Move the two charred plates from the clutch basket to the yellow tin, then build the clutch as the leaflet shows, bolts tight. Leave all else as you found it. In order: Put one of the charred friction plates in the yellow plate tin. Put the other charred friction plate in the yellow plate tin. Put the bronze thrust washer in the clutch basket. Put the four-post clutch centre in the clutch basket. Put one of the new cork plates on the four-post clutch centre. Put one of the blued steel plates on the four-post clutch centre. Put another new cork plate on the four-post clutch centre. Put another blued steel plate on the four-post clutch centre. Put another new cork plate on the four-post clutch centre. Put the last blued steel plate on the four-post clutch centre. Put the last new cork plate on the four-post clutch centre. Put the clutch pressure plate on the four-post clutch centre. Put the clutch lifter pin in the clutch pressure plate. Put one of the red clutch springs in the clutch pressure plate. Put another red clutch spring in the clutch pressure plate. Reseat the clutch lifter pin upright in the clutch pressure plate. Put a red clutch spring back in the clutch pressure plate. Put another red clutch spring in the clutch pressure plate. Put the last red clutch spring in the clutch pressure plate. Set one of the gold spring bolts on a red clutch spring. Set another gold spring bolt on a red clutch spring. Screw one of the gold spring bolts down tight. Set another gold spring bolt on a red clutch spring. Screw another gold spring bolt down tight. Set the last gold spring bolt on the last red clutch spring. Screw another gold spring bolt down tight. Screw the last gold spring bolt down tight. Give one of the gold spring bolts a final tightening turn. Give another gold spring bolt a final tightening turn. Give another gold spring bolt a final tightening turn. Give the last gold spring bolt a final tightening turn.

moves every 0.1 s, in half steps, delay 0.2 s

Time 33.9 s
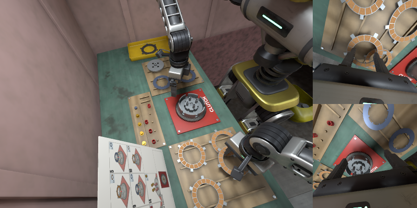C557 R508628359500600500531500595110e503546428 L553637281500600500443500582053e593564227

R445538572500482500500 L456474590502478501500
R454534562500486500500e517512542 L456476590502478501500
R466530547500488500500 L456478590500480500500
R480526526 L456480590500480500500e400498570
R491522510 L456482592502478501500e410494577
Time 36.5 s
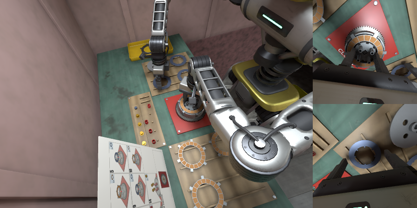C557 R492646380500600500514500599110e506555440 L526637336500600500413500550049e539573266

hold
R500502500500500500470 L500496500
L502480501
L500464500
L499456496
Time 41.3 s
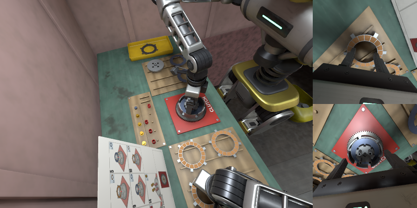C557 R525630338500600500531500595110e500547400 L529643256500600500420500560053e591565228

R500488583502492501500 L496468596500496500500
R502506596500490500500e506490589 L497468599500496500500
R501518600500490500500 L497470599502496501500e433492523
R501526600500488500500 L497472601502494501500e428492528
R502530598502488499500 L497474601e423504537
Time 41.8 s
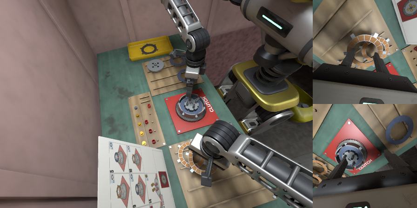C557 R525627359500600500524501597110e502544421 L528634282500600500418500557053e577565231

R502534596502490499500 L495476600501496498500e422508543
R502536592500490500500e539534600 L496478598501494498500e418504550
R503536580500492500500e546552598 L497480601500494500500e419500559
R501534563502494501500e545554579 L496482603e424498564
R500528537502496501500e529542543 L495486600502496501500
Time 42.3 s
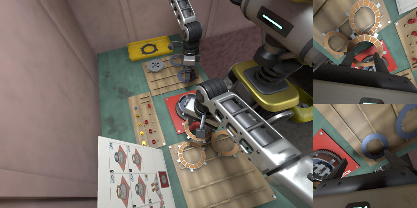C557 R526637386500600500514500599110e511552448 L527628313500600499415500552053e555566244

R500522515e512526518 L496490596502494501500
R499512504 L497500584
L497508570500498500500
L499516541
L500518516
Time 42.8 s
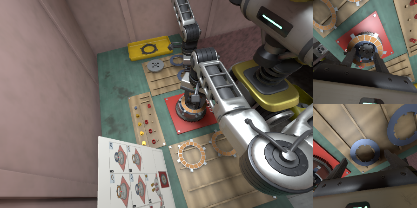C557 R526641389500600500513500599110e515558455 L526627334500600500413500550053e539567264

L499514502
hold
hold
hold
hold
L500508500
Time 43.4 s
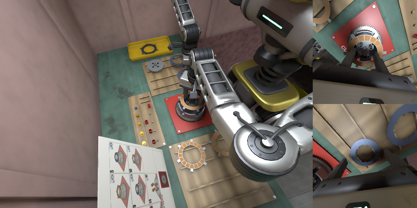C557 R526641389500600500513500599110e515558454 L526630336500600500413500550053e538569266

L500518500
L500526500
R500502500 L500528500
R500512500 L500526500
R499524502 L500518500
R499526502 L500510500
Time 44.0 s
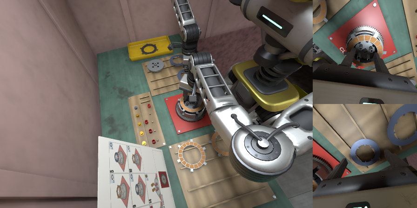C557 R526642389500600500513500599110e515559454 L526635336500600500413500550053e539572266

R499524502e501520502 L500504500500500500493
R502516501
R500510500
hold
R500502500500502500470 L500496500
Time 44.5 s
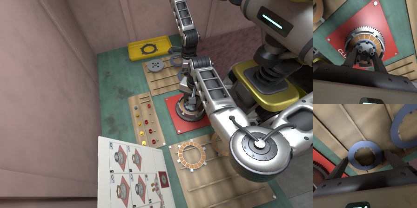C557 R526647389500600500513500599110e515562454 L526637336500600500413500550046e539573266

L500480500
R500500500500500500500 L500464500
L499454496
R501496498 L498454485500502500496
R499484489 L495468457500508500500
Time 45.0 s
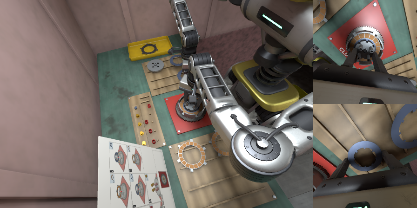C557 R526648389500600500513500599097e515563454 L526632336500600500413500550046e538569265

R499470475500502500500 L493488428500514500500
R500456448500506500500 L491506406500520500500
R498444425500508500500 L489516397500522500500
R498444410500508500500 L489524397500522500500
R498448404500508500500 L489528397500520500500
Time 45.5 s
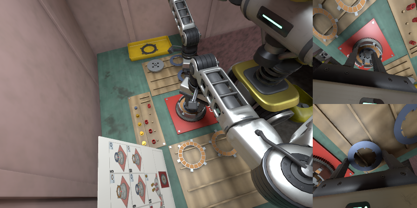C557 R526640381500600500516500599097e508559444 L524627319500600500420500560042e550566249

R498452402500508500500e464472397 L489532399500520500500
R499456400498510499500 L490534402498520499500
R499464398498510499500 L492534415498518499500
R499474400500510500500 L493532434500514500500
R497494412500508500500 L495528459500510500500
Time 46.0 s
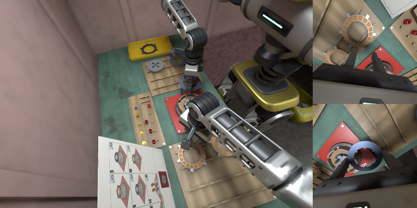C557 R525627355500600500524500597097e500554417 L521636292500600500432500574042e567567236

R498514431498506501500 L498522483
R499524460498504501500 L499510498
R499526487
R499516498
L500500500
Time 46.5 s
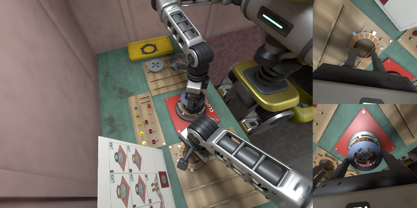C557 R525628336500600500530500595097e499557401 L520641284500600500437500578042e570568235

hold
hold
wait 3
R501510502500502500500
R501520502500504500500 L500502500
R502522501 L500512500
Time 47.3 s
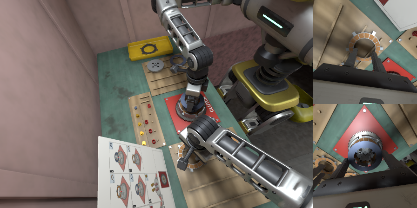C557 R525630336500600500530500595097e499558401 L520641284500600500437500578042e570568235

R500518500 L501522498500502500500
R500516500 L501524498
R500516500 L501522498
R500510500 L500516500
R500504500500500500513 L500510500
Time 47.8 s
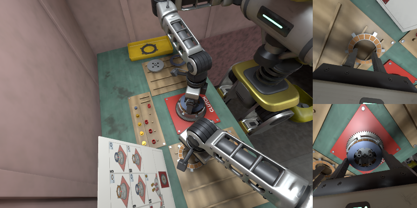C557 R525636337500600500532500595097e499561401 L520646284500600500438500578042e570570235

L500506500
hold
hold
L500500500500500500512
hold
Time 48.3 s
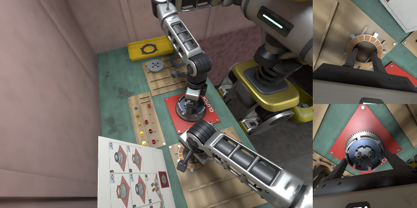C557 R525636337500600500532500595110e499561401 L520648284500600500438500578042e570571236

hold
hold
R498496499
R498480499
R499462502 L500498500500500500506
R501456513 L501482504
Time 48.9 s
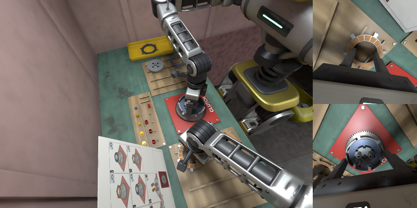C557 R525635337500600500532500595110e499560401 L520647284500600500438499578052e570571235

R498462529 L502464515500496500500
R494476560500496500500 L503448540498490499500e477478508
R492490589500494500500e503482592 L506438568498486499500e460476518
R489500607501492498500e513486610 L509440588500484500500e448482531
R490508611501492498500e523494619 L511450596500480500500
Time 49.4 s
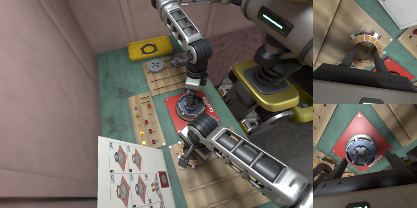C557 R524626346500600500530500595110e499554415 L521639290500600500434500575053e565567237

R490514611500492500500 L510460598501478498500
R490516611502492501500 L509466602502478499500
R488516611502494501500 L510472605502478501500
R490518611502494501500 L510482605500478500500
R490520611500492500500 L509496594500480500500
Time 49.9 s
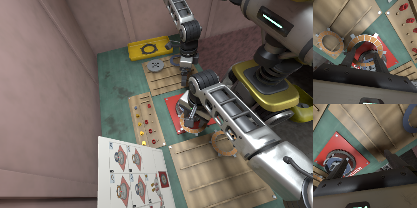C557 R521629376500600500523500597110e511555448 L524627317500600500421500561053e548565252

R490522611500492500500 L508510575500484500500
R490524609502494501500 L504520545500490500500
R491524607502494499500 L503522518
R490524595502494499500 L501514504
R493524579502494501500 L500506500
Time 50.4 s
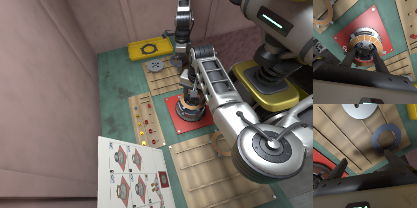C557 R518635406500600500517501599110e540559475 L526628336500600499413501549053e538568266

R494524550
R497520524
R498512506
hold
R500500500
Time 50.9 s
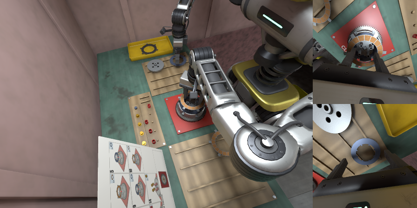C557 R517641421500600500513500599110e552561479 L526629336500600500413500549053e538569266

hold
hold
hold
R500512500 L500508500
R499524502 L500518500
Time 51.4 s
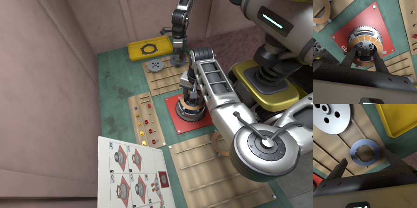C557 R517641421500600500513500599110e551561479 L526630336500600500413500549053e538569266

R499528502 L500528500
R500524500 L499530502
R502516501 L499524502
R500510500 L500516500
L500510500
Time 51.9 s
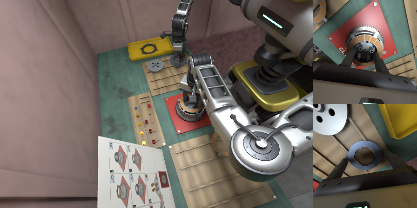C557 R517647422500600500513500599110e549561478 L526636336500600500413500549053e539572266

hold
R500500500 L500502500
R500500500500500500470 L500500500502500501493
hold
hold
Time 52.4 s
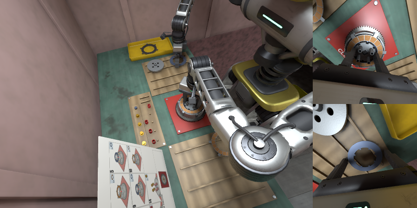C557 R517648422500600500513500599108e548561478 L526637336500600500413500549046e539573266

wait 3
R501496498 L500496500
R501488488 L500480500
R503478474500498500500 L500464500
R504470447500496500500 L503456497500498500500
R504466424500494500500 L508454488498498499496
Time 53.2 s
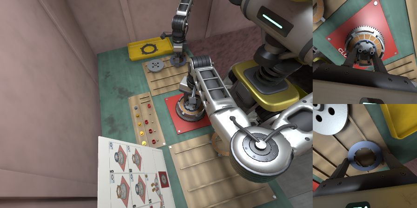C557 R517646420500600500513500599097e547561478 L526634337500600501413500549046e539571265

R509464409500494500500 L522468467500496500500
R510466403498494499500 L538488444500494500500
R509470401498492499500 L549504427500490500500
R508472403500492500500 L555516420500490500500
R509472401500494500500 L558524417501490498500
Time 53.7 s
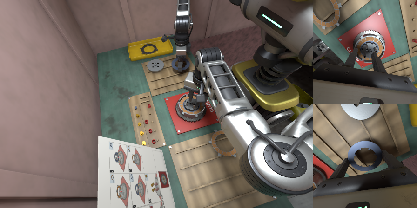C557 R519637398500600500508500600097e524560464 L532626327500600500411499546042e546567254

R509474401498494499500e425488398 L557530416499490498500e585504426
R509476401498492499500 L555534420498490499500e589500435
R509478401500492500500 L552534423500490500500
R511480399500492500500 L545532434500492500500
R511482399498492499500 L537530448500494500500
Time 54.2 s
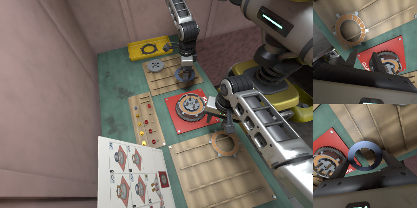C557 R521630371500600500501500600097e504558435 L547634305500600500407500537042e570568235

R509486401498492499500 L521526469498496499500
R508490403500494500500 L508522486
R507498415500494500500 L501512496
R506508433
R502516461
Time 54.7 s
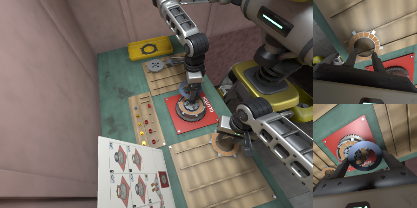C557 R524626343500600501494499600097e499558407 L554641295500600500406500533042e581570231

R500518485498498501500 L500500500
R499512498
R500504500
hold
hold
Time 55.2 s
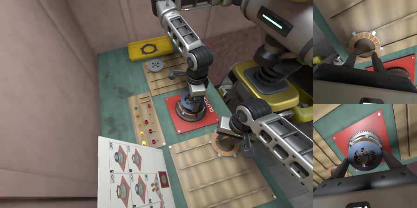C557 R525630336500600500492500600097e499561402 L554641295500600500406500533042e581570231

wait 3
R502510501
R502520501e502506494
R500522500e502506494
R500520500 L500502500
R500518500 L500514500
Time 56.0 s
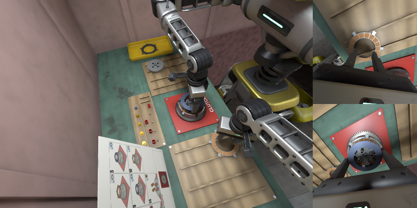C557 R525633336500600500492500600097e499562402 L554641295500600500406500533042e581569231

R500514500 L501522498
R500508500 L501524498
R500504500501500498513 L501522498
R500502500 L500516500
R500500500500500500500 L500510500
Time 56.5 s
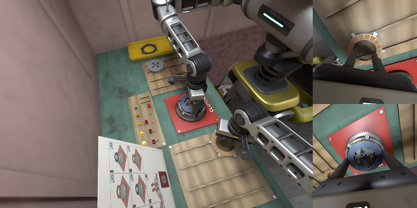C557 R525636336500600500492500600110e499564401 L554646295500600500406500533042e581572231

hold
R500496500 L500502500502500501512
R500482500
R499466502
R496460507
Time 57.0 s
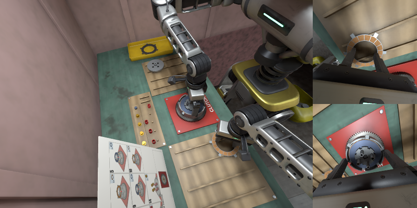C557 R525635336500600500492500600110e499563402 L555647295500600500406500533053e582572231

R491460516500500500460 L498498501499500502505
R479470540500502500460 L495484505499502502500
R463484566500502500460 L490464512
R454496583500502500460 L479448531500504500500
R451502588500502500465 L465440551500506500500
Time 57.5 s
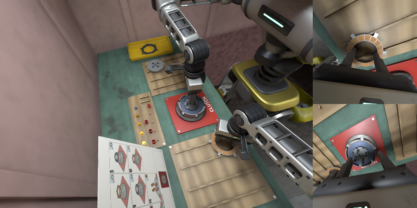C557 R520626345500600500493500600066e499557413 L553644296500600500406500534053e580571231

R450506590 L455442566500508500500
R452510590502502501500 L448448575500508500500e397482557
R452514590e536498589 L445458580500510500500
R450514590500502500500e541494584 L444464582500510500500
R450514590500504500500e546500581 L443472584500510500500
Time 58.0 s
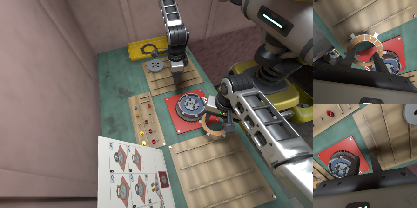C557 R506628372500600500495500600031e506557440 L539628316500600500409500542053e556567244

R452516590 L443482584502510501500
R453518589 L448496575502510501500
R451518588502502501500 L459510559
R453520589502504501500 L476520535500504500500
R454522585 L490522514
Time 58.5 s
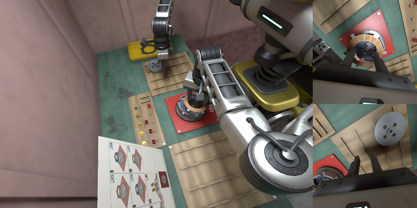C557 R493632394500600500497500600031e519558459 L527626335501600500412500548053e539567264

R461522572500502500500 L498516501
R469520558
R480518536
R492516514
R497510503
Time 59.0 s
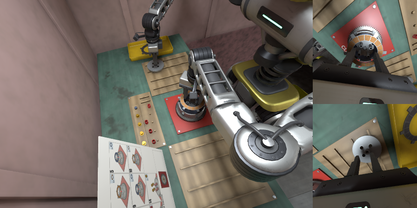C557 R484638412500600500499500600031e526560466 L526629336501600500413500549053e538568266

hold
hold
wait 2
R502510499500502500500 L500508500
R502518501 L499520502
R502520501 L499528502
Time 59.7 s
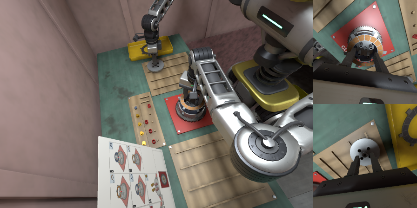C557 R484640412500600500499500600031e526561465 L526630336500600500413500549053e538569265

R500516500 L501528502
R500512500 L502524501
R500510500 L500518500
R500508500 L500510500
L500504500
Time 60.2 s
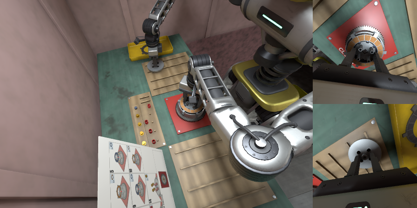C557 R484644412500600500500500600031e525562465 L526637337500600500413500549053e539572266

L500502500
R500500500500500500478 L500500500499500502493
L500500500
hold
L500500500501500498504
